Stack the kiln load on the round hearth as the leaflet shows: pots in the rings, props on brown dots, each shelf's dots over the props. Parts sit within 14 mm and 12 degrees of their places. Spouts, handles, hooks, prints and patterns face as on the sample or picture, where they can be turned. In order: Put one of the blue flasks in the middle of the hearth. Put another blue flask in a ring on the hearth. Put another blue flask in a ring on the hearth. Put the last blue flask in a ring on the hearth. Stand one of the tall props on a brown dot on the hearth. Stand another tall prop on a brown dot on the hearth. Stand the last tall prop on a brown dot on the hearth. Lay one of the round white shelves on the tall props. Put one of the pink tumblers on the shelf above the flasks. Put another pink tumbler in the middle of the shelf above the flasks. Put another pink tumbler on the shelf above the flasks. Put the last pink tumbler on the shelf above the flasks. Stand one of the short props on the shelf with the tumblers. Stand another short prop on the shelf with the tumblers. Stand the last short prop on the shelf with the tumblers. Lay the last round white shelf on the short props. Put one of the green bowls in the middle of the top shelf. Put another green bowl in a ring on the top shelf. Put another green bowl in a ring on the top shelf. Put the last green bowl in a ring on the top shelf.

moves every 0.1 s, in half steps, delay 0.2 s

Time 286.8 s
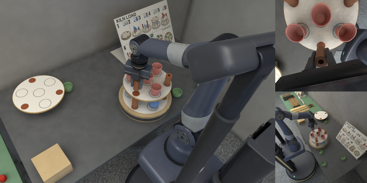C549 R512694425500600500595500470029e563597370

R500498500
hold
hold
hold
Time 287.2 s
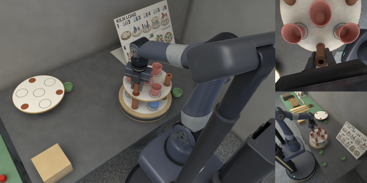C549 R512696424500600500595500470029e563597371

hold
R500500502
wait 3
R502508500
R502518500
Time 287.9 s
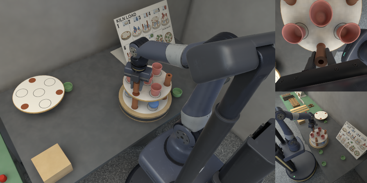C549 R512696425500600500595500470029e562597371

R500522500
R500520500
R500514500
R502508500500500500519
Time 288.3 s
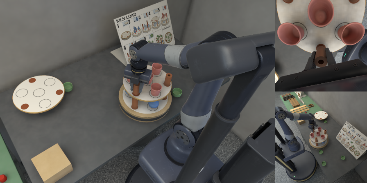C549 R512700425500600500595500470029e561597372

R502504500
hold
hold
R500496502
